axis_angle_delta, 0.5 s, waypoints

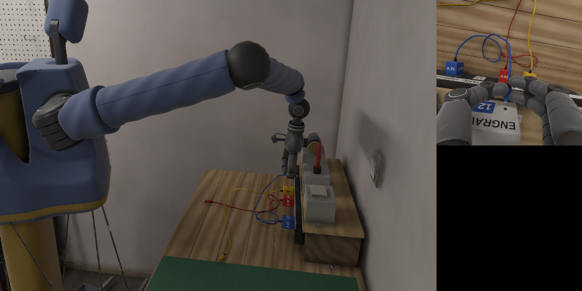R 840 -135 157, -7 2 -100, 30 96 0, 0, tips 0 -13 159, 15 8 161, -15 10 161. Base. Camera 276 -1397 764, 21 92 -34, 98 -22 1

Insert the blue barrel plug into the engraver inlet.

position: 1.3 -0.4 -0.5; rotation: 0.02 0.01 1.00 3.0; gripper: 0.0; thumb: 0.0 1.5 -0.9; index: 0.0 -1.3 -0.8; middle: 0.0 -1.4 -0.8
base: -0.1 0.0 0.0
